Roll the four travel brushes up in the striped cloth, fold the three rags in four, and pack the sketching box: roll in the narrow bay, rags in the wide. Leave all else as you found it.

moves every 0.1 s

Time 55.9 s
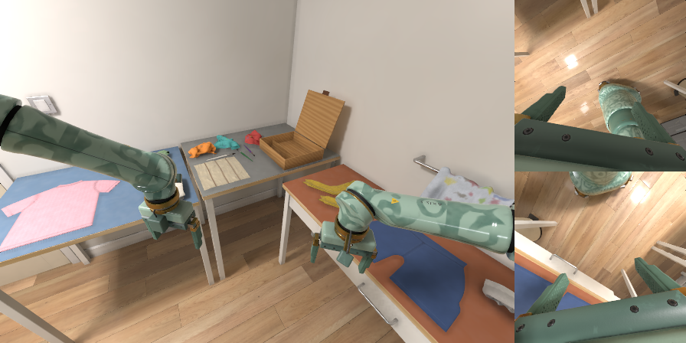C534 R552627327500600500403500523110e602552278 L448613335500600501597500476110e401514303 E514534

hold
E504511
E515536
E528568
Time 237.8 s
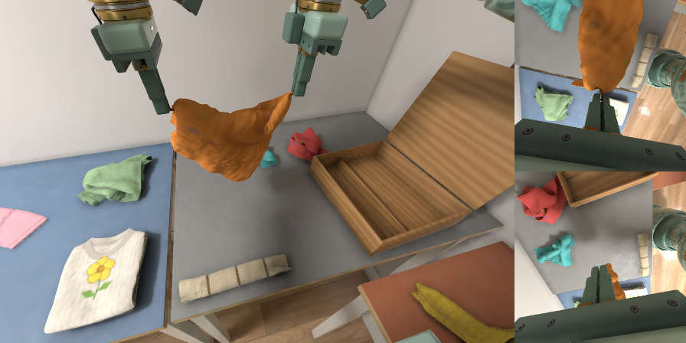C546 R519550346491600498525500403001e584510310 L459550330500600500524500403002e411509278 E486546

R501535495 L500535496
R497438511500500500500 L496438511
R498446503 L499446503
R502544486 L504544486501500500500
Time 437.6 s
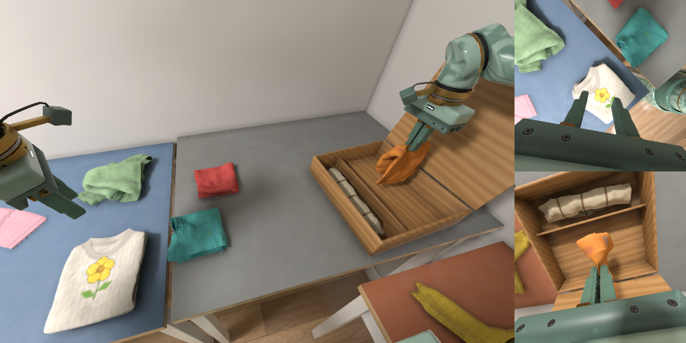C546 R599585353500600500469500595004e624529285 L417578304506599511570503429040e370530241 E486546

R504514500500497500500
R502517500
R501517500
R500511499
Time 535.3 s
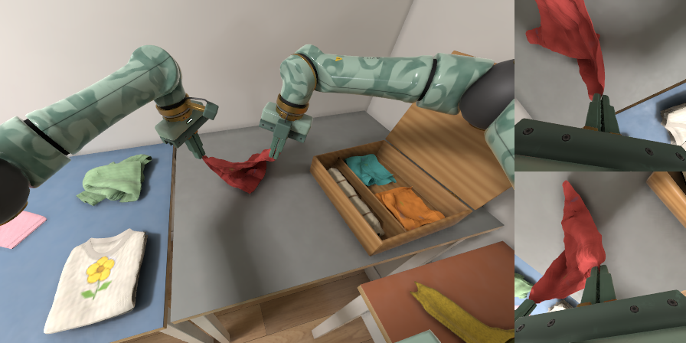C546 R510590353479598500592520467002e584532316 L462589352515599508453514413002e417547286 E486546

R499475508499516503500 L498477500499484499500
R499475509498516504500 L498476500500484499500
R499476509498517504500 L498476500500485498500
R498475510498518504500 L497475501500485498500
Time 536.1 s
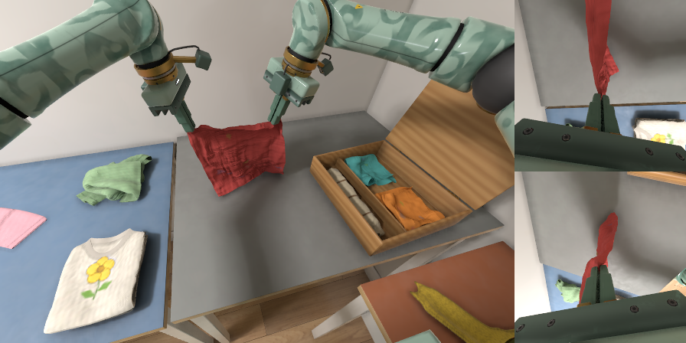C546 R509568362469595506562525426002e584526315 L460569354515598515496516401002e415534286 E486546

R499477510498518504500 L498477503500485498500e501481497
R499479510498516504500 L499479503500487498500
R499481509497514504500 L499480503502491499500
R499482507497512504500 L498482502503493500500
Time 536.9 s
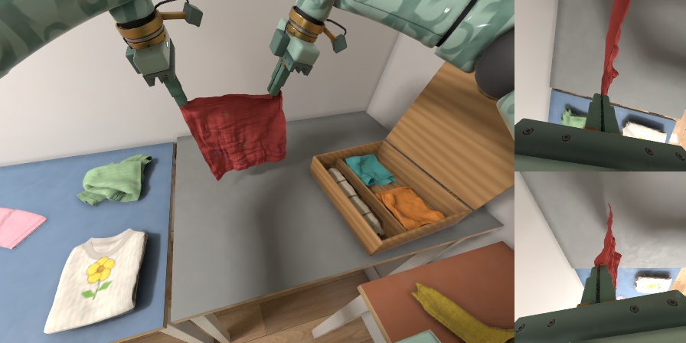C546 R508554369464592512526523406002e581521315 L459554356512596523523520405002e416523284 E486546

R500488505497511503500 L499487503502494500500
R500491504498508503500 L499490503502495500500
R500495501 L499495501
R500498500500501500500
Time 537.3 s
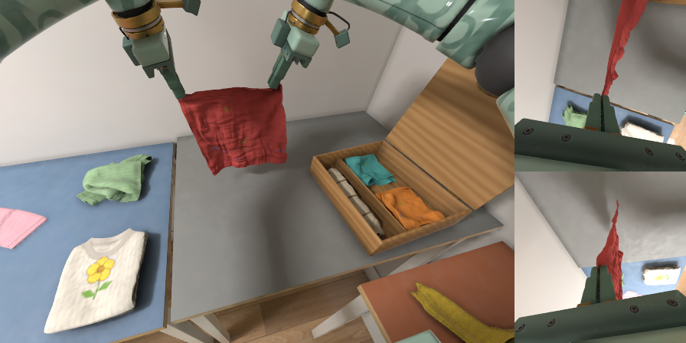C546 R508551370462591513517521404002e580520315 L458551357511596526528522407002e417521284 E486546

hold
hold
hold
hold
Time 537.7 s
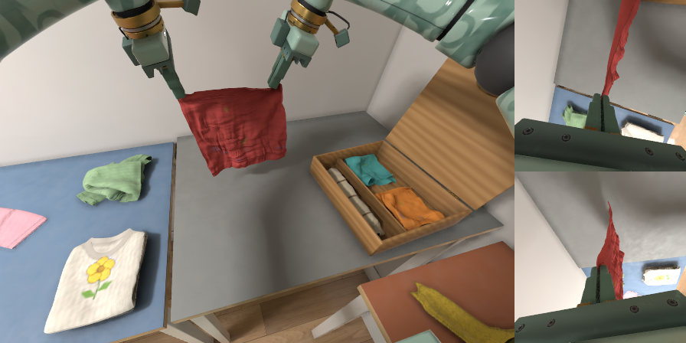C546 R508551370462592513517521404002e580520315 L458551357511596526528522407002e417521284 E486546

hold
hold
hold
hold
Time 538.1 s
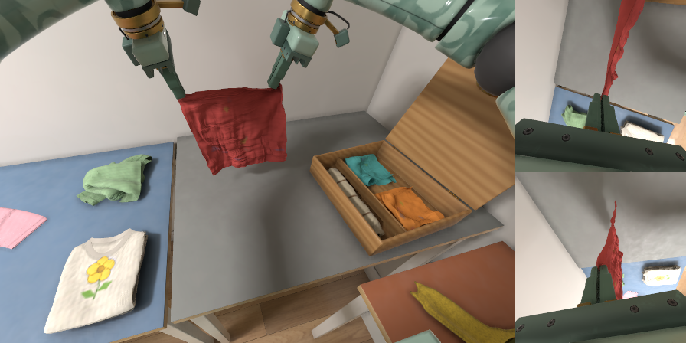C546 R508551370462592513517521404002e580520315 L458551357511596526528522407002e417521284 E486546

hold
hold
hold
hold
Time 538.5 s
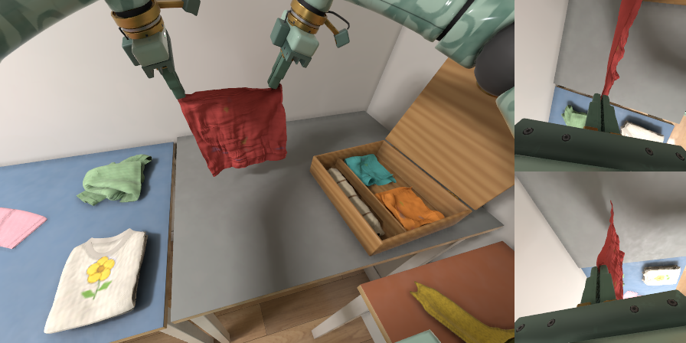C546 R508551370462592513517521404002e580520315 L458551357511596526528522407002e417521284 E486546

hold
hold
hold
hold
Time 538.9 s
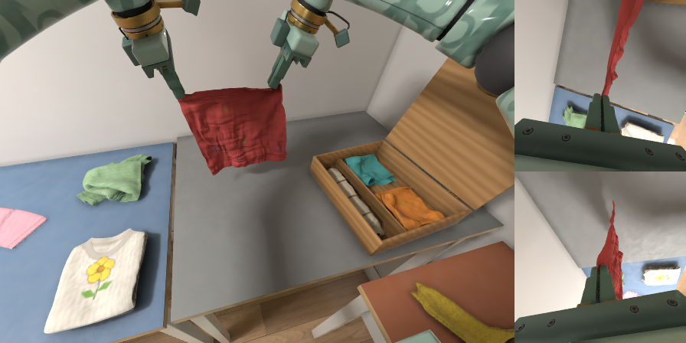C546 R508551370462592513517521404002e580520315 L458551357511596526528522407002e417521284 E486546

hold
R497505507503501499500 L496505507503500502500
R493510515506502499500 L492510515505499504500
R491514517507503499500 L491514518506499504500
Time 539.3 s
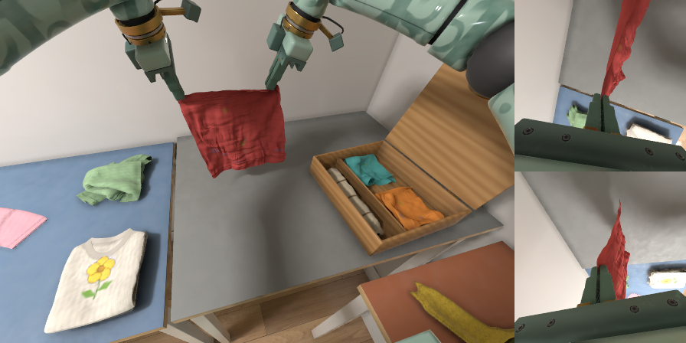C546 R506554374463591519516526405002e578521316 L456554362508595530528527408002e417522285 E486546

R492513516508503499500 L491513516507499504500
R493511513508502499500 L492511513507499504500
R493510511508502499500 L493510511506499504500
R494511509506502499500 L494510509505499503500
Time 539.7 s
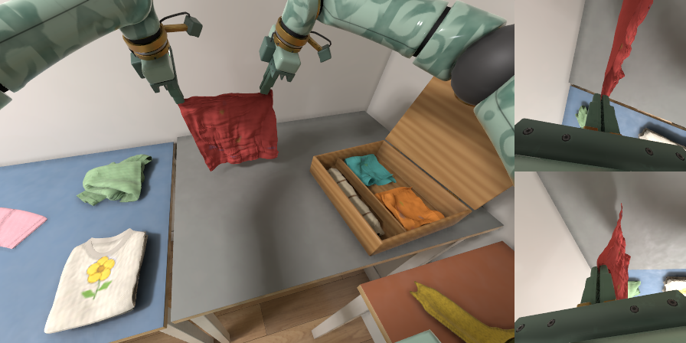C546 R503559380466589529513536407002e576524317 L453559367502592538527536411002e417526285 E486546

R496510508504501500500 L494511507504499502500
R497509507 L494510506
R496509506502501501500 L495509505502500501500
R497509504503501501500 L496509504503500501500
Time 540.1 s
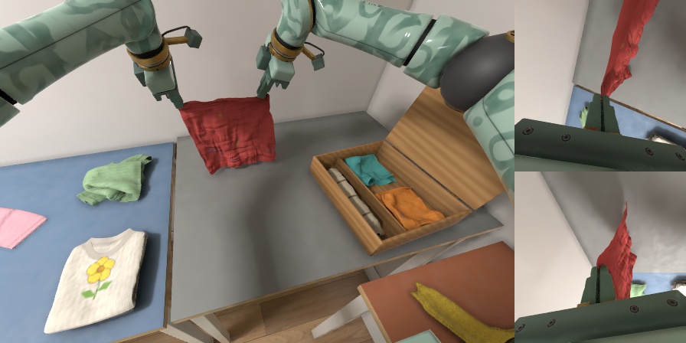C546 R501563383465588533512539409002e574526318 L451563370500591542527540413002e416529285 E486546

R498509502 L497509502
R500508500 L499508500
R500508498 L500509499
R501509497 L501509497499500500500
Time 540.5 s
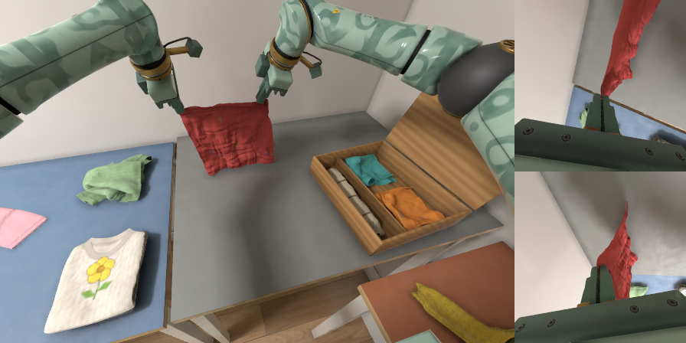C546 R501567383465587534511540409002e575529318 L450567370500590543527541413002e415532285 E486546

R502509496499500499500 L501509496
R503509495497499499500 L502508494498500499500
R503508492496499499500 L503508492496500499500
R505508489495499499500 L504508489495501499500
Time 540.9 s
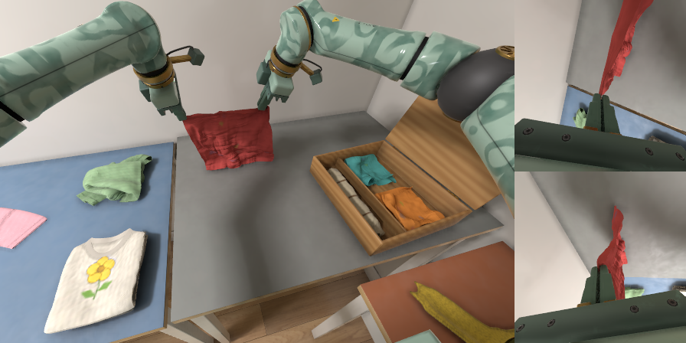C546 R502571381466589530513536408002e576530318 L451571368501592539528537411002e414533285 E486546

R506508487495499499500 L506508487495501499500
R507508486496499499500 L506508485495500499500
R508509485496499498500 L507509485495500499500
R508510484495498498500 L507510484495501498500
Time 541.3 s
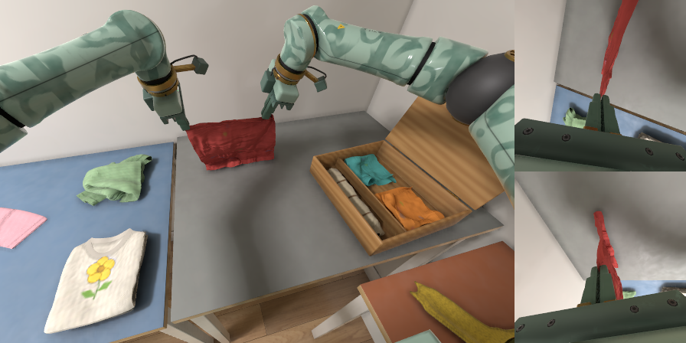C546 R505575375467592524515530406002e579531317 L454575362503594533527531409002e413535285 E486546

R508511484494498499500 L507511484494501498500
R508511483494498499500 L507511483494501499500
R508512482494498498500 L508512482494501499500
R509513482495499498500 L508513481494500499500e496501498
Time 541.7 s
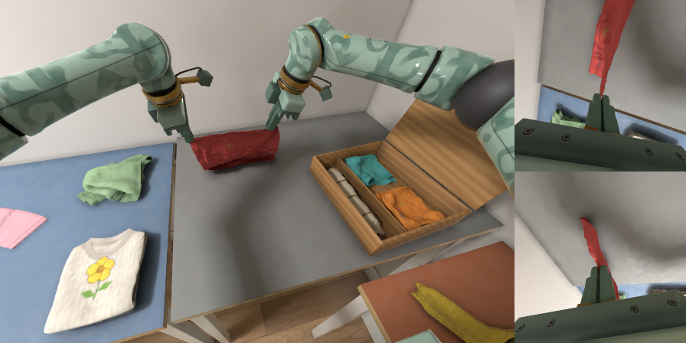C546 R508580368468594515518521404002e583533316 L457580355506597525527522406002e411536284 E486546

R509513481495499498500 L508514481494500498500
R509513481494498499500 L508512482494501498500
R508513482494498499500 L508513482494501499500
R507512483495499499500 L508512483495501499500
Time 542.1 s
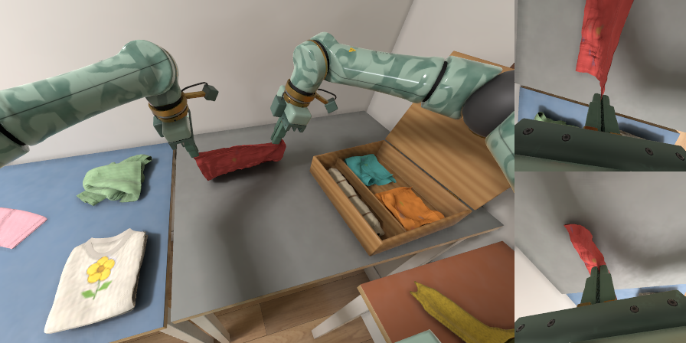C546 R512586361470595507521514403002e587535315 L461586348508598517526514405002e409538284 E486546

R507512484496499499500 L507512483496500499500
R507512484497499499500 L507512483497500499500
R507512484497499499500 L506512484497501499500
R507511484497499499500e509501496 L507512485497501499500
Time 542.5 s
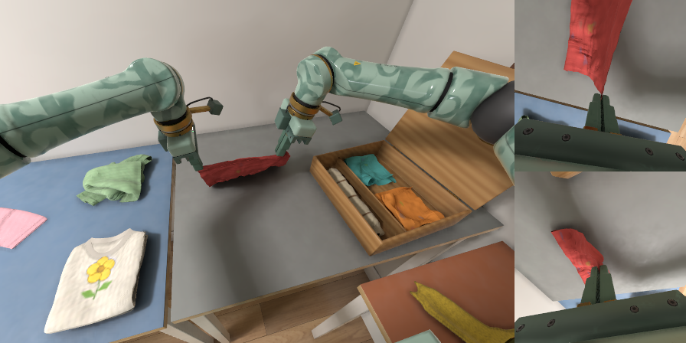C546 R514591354471596502522509403002e591538313 L463591341509599512526510404002e408540283 E486546

R507511485497499499500 L507511485497500499500
R507511486497499499500 L506512485497500500500
R506511486497499499500 L505511486497500500500
R504507491 L503507491
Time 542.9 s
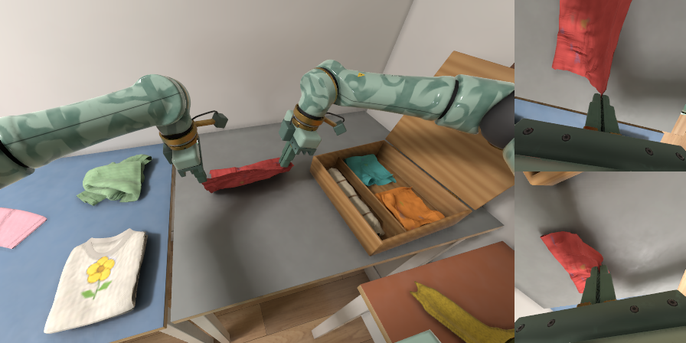C546 R517596349472596498523505403002e594539312 L466596336510599509526506404002e407542282 E486546

hold
hold
L500499500
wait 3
R502500494 L502500494499501499500
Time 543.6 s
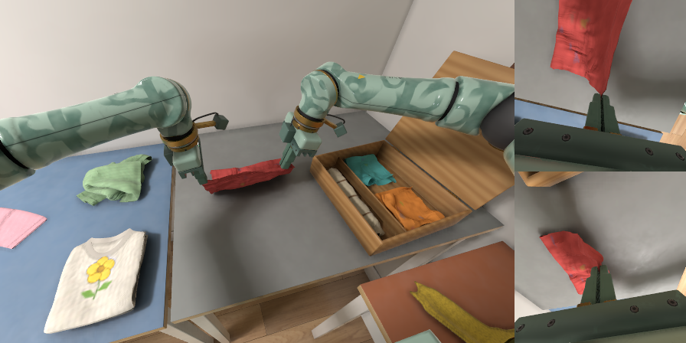C546 R517596349472596498523505403002e595539312 L466596336510599508526506404002e407543282 E486546

R503501489499500500500 L504501489
R505502486498500500500 L504502486498500500500
R505501487498499499500 L504501486498500500500
R505501487 L505501487498500500500
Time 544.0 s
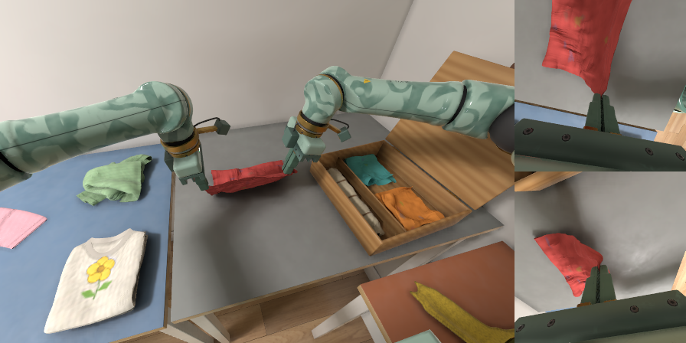C546 R519597344473596496524503403002e597540310 L468597331511599506525503403002e405543282 E486546

R504501487499500500500 L504501488
R504501487498500500500 L504501488499500500500
R504501488 L504501488
R504501488 L504501488499500499500
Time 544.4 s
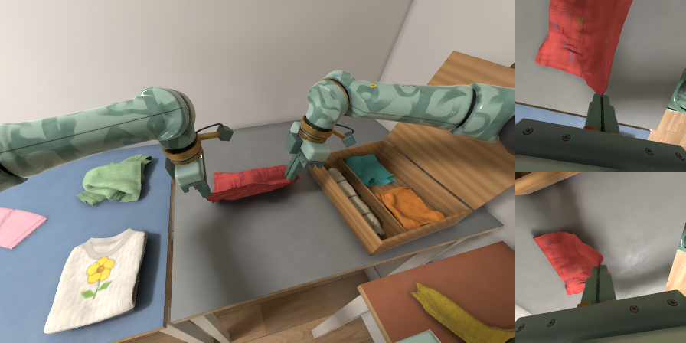C546 R520598339473596494524501403002e600540309 L469598326511599505525502403002e404543281 E486546

R504501488 L504501487
R504501488 L504501487499500500500
R504501488499500499500 L504501488
R504501489 L504501489499501500500
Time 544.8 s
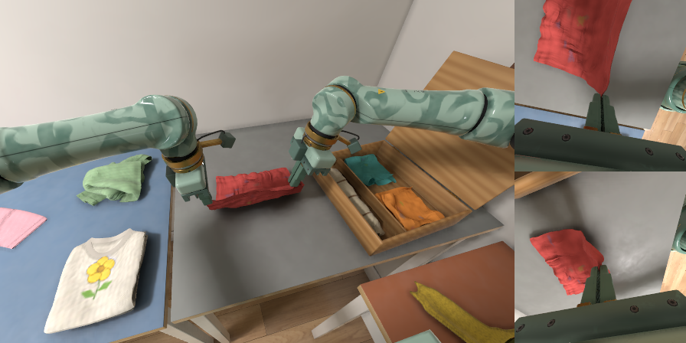C546 R522598334473596494524501403002e603540307 L471598321511599504525501403002e403543281 E486546

R503500489499499500500 L503501490
R502500493 L502500493499500500500
hold
L500499499
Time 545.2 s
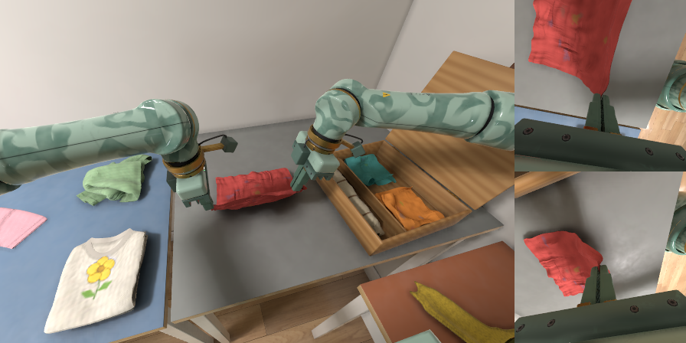C546 R523599332473596493525500403002e604541306 L472599318511599503525500403002e403543281 E486546

hold
R501499498 L500500499
R502500496 L501500497
R503500493 L502500496
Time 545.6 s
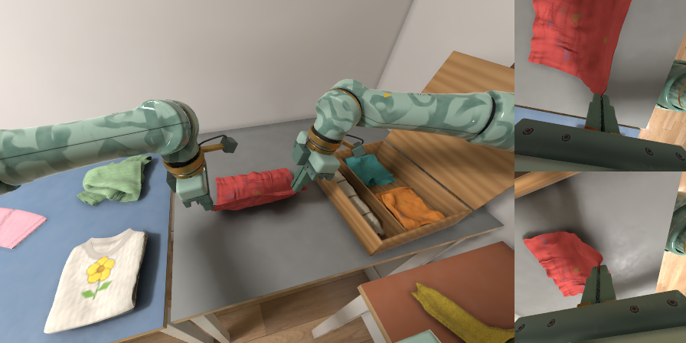C546 R523599331473596493525500403002e605541306 L472599318511599503525500403002e403543280 E486546

R503501491 L502500495
R503501490 L502500494
R503501491 L502500494
R503500491 L503500495
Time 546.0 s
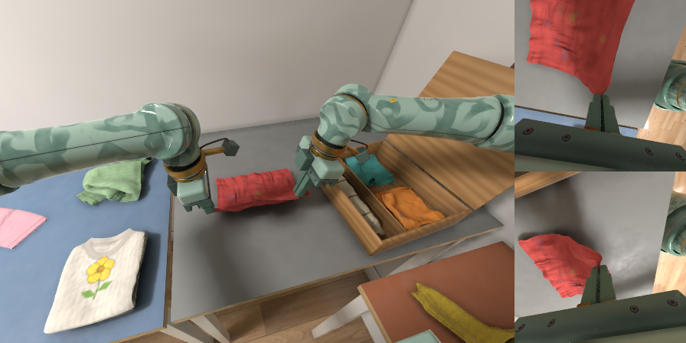C546 R525599327473596493525500403002e607541304 L473599316511599503525500403002e403542280 E486546

R503500491 L503500494
R503500492 L503500494
R502500495
hold
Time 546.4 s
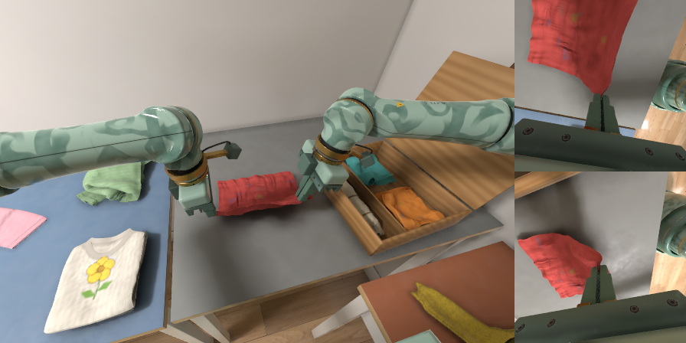C546 R526600325473596493525500403002e608541303 L474599314511599503525500403002e403542281 E486546

R500500499
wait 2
R500499501 L500500501
R499499508501501500500 L499500508501500500500
R498500517502501500500 L498500516502500500500
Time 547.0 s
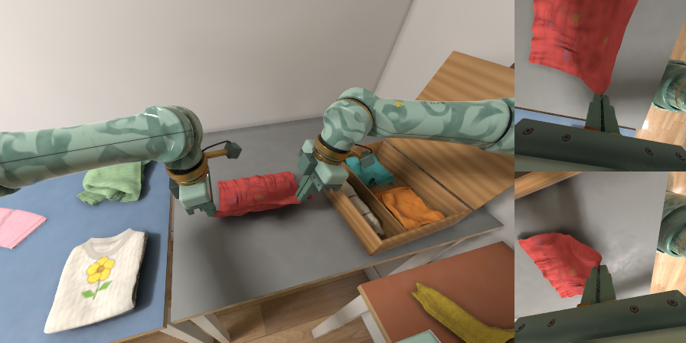C546 R525600326473596493524500403002e608541303 L474599316511599503525500403002e403543281 E486546

R498500521503500500500 L498500520502500500500
R498501522503500499500 L498501521503499501500
R498500522503501499500e492496506 L498501521503499501500
R498501522e492496506 L498501521503500501500
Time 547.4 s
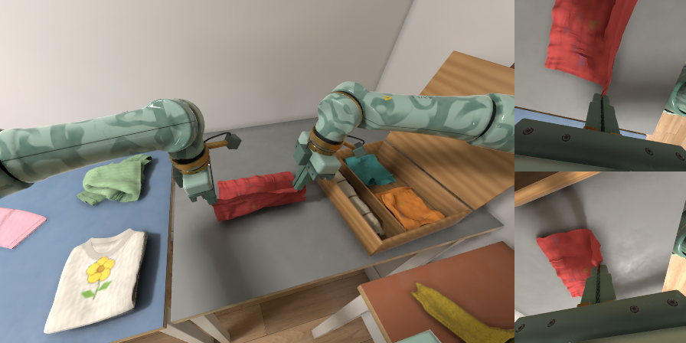C546 R525600335474596497524504403002e605541306 L473600324511599507526504403002e406544282 E486546

R497502522503501500500 L498502522503500501500
R497504522504501499500 L498505522503500501500
R497506523504501499500 L498507522503499501500
R498508523503501499500 L498508521504499500500
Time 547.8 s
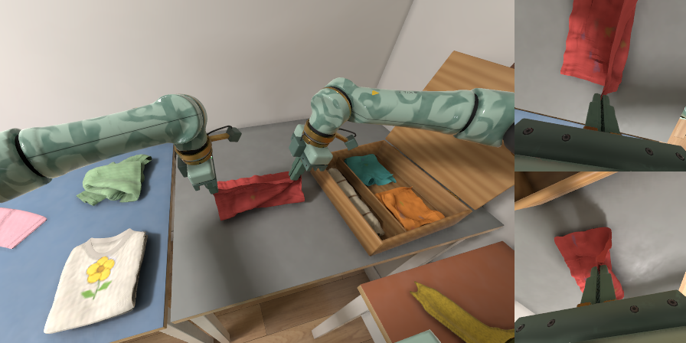C546 R523602344475597502523508403002e601541308 L472602334509599510526507404002e410546284 E486546

R498509522504501499500 L498509522504500500500
R497509521504501499500 L499510521504500501500
R497511520504500500500 L499511520
R498513519504500500500 L499512519503499501500
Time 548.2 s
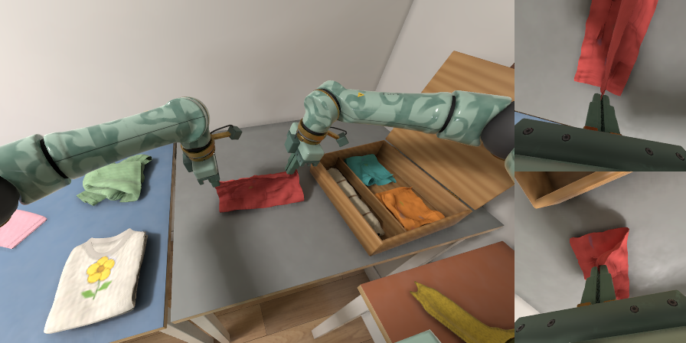C546 R522606354476597506522512403002e596543311 L472606343508599515526512404002e414549285 E486546

R498514518504501499500 L498514518504499502500
R498515518504501499500 L499515517504500502500
R498515515504501499500 L499515515504500502500
R499515513504501499500 L500515513
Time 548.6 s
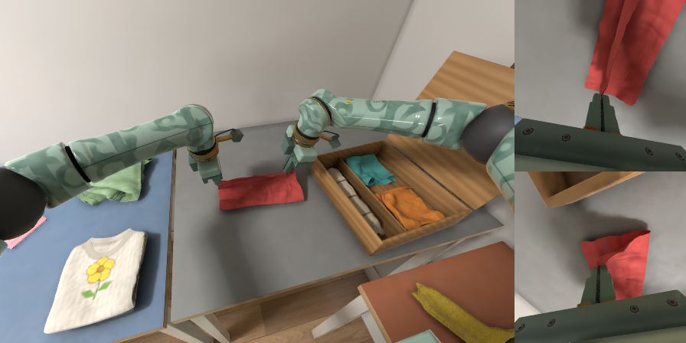C546 R521612361477597512521517404002e592546313 L471612350506598519526517405002e419553286 E486546

R499514511 L499514511503499501500
R500513509502500500500 L499513509
R499512507502500500500 L499512508502500501500
R499512506502501499500 L500512506502500502500
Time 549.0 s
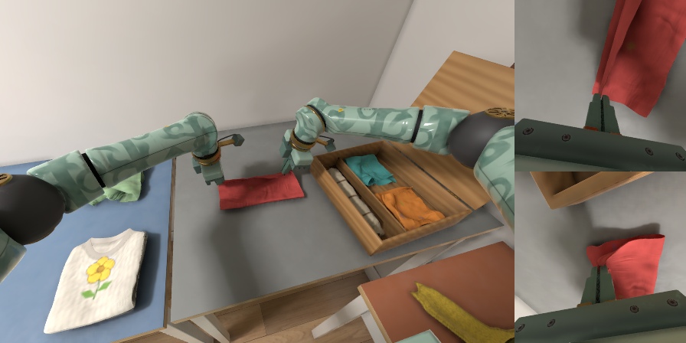C546 R521618365477596515521519404002e589549314 L471618354504598522526520406002e423557287 E486546

R500512505502501499500 L500512505502500502500
R500510503502500500500 L500510503
R500506501502500500500 L500506502
L500502500501500500500
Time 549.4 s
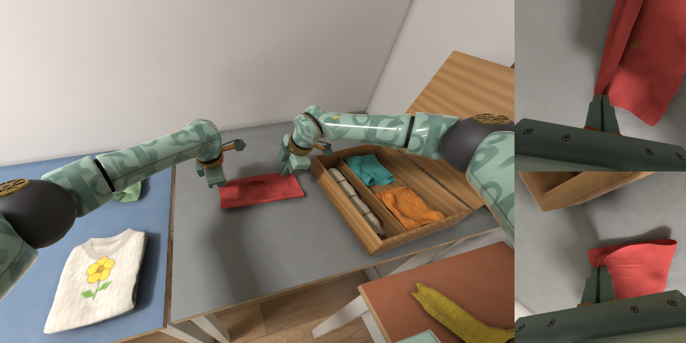C546 R521623367478596517520522405002e588552314 L471623356503597523526522406002e425559287 E486546

hold
hold
hold
R500500500500500500509 L500499500500500500509
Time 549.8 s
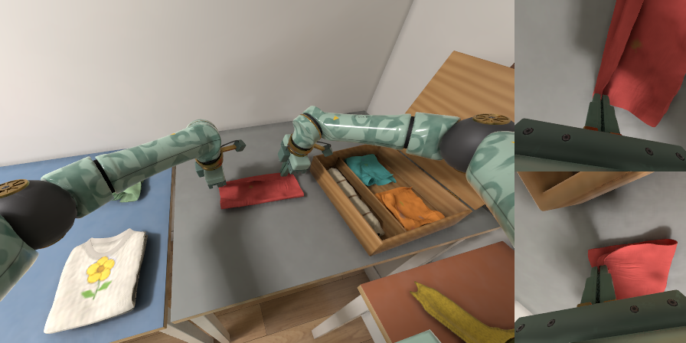C546 R521623367478596517520522405002e588552314 L471623356503597524526522406002e425559286 E486546

R500500501498500500500 L500499500499500500500
R500500501495499499512 L500499500497500500511
R499499502494499498500 L500500501496500499500
R499499503495499498500 L500499503497500499500
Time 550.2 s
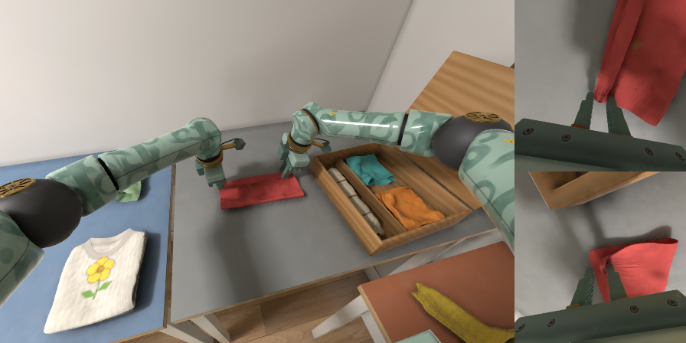C546 R520623368480597511522515404022e585552315 L470623357503598520526518405022e427559287 E486546

R498499505495499498500 L499499506497500499500
R499499508495499498500 L498498508
R498498510496499498500 L497497509498500500500
R498495510496499498503 L497495508498501499503
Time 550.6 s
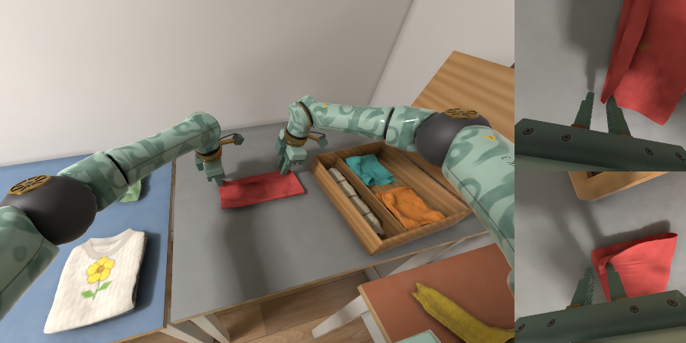C546 R520622371482598504523508403022e579551317 L470622360504599516526515405024e432558288 E486546

R499488507498496497500 L498489506
R501480505500492497500 L498483504501500500500
R502476503501490498500 L497477502
R504476502501489498500 L496474500
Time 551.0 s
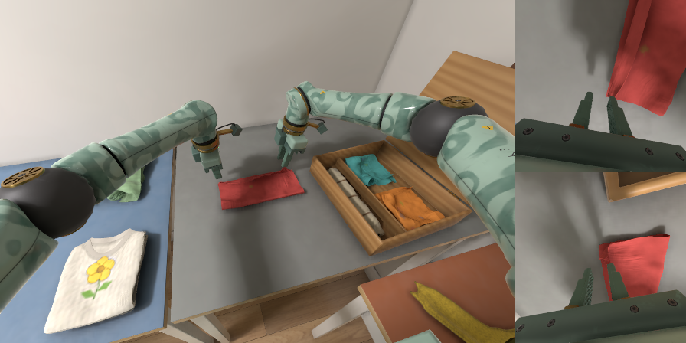C546 R520614374485599502534507406025e575547319 L469615362505598517526515405025e432555289 E486546

R505482500501487498500 L494475497501500500500
R505487498501483499503 L492477494501500500504
R506492496502481499500 L488479489500500499500e475488497
R508492494502481500500 L486479485
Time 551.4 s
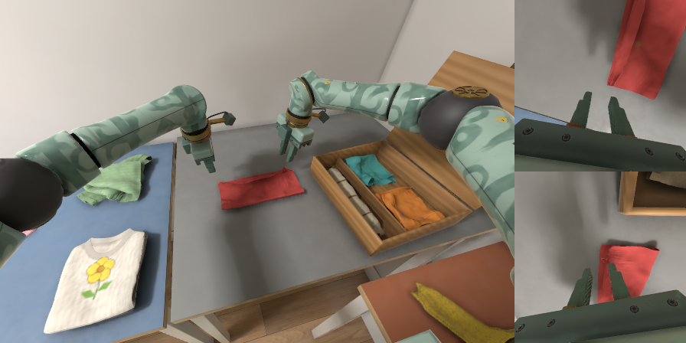C546 R522610373487599501556508418028e576543318 L465605359505598518526516405029e424551288 E486546

R509493492502481500500 L482480481499500499500
R510494491502481499503 L481480478499500499503
R509495490502481499500 L480482477499500499500
R509496490501481500500 L479483477499500499500
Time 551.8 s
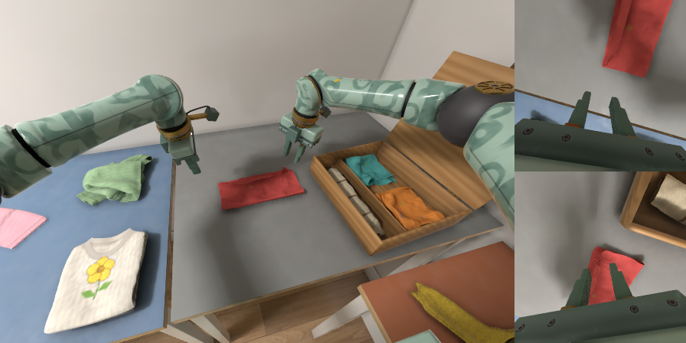C546 R526607369487599500577510437031e582541317 L457598350507598517526515405032e410547284 E486546

R508497490501481500500 L480484479499500499500
R507498490502481499500 L481486480499500499503
R506499491502482499500 L482487481499498499500
R506500492502482499503 L483488482498496499500
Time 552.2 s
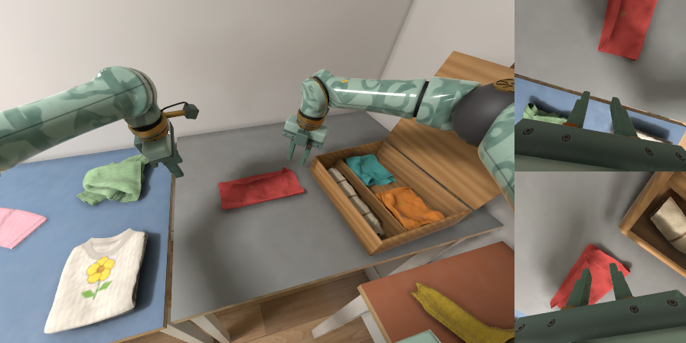C546 R529607366488599499591510460031e586539316 L449592342508598517528514405035e399543278 E486546

R506500493501482500500 L484489484498496499500
R506501493501482500500 L484490484498496500500
R505501493502482499500 L484490484498495500500
R504502492502482499500 L484491484498495500504
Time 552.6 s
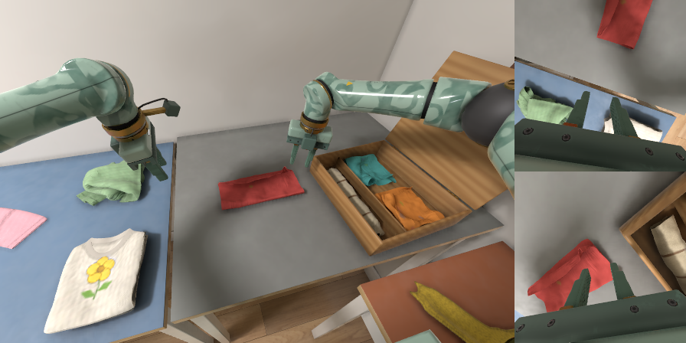C546 R531608363490599499598510485034e589539314 L442588335507599515534512407035e392540273 E486546

R504503492502482499500 L484491485498496500500
R504504492501482499503 L484492485498496500500
R504504493501482499500 L485493485497496499500
R503504493502483500500 L486495486498496499500
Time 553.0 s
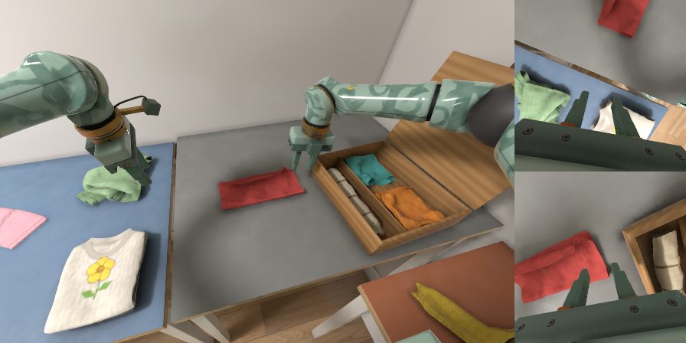C546 R533610360491600498599509512037e591539314 L436585329507599512540508409039e386538268 E486546

R502503495501489500500 L491497490499497500500
hold
R501500500500500500500
hold
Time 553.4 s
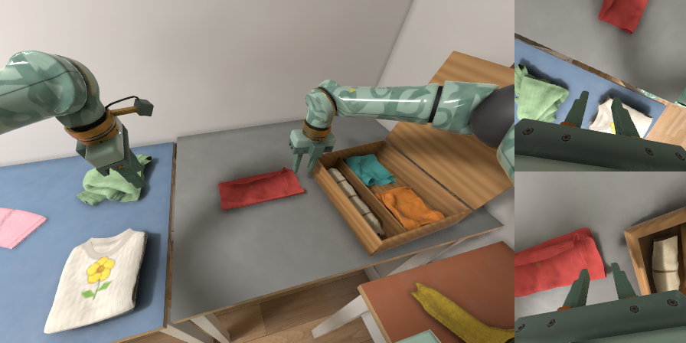C546 R534610359491600498598509518037e592539313 L434585328507599512542508410039e384537265 E486546

hold
hold
R489500497500499498522e490495504
R478501494501498497540
R473503493501497496528
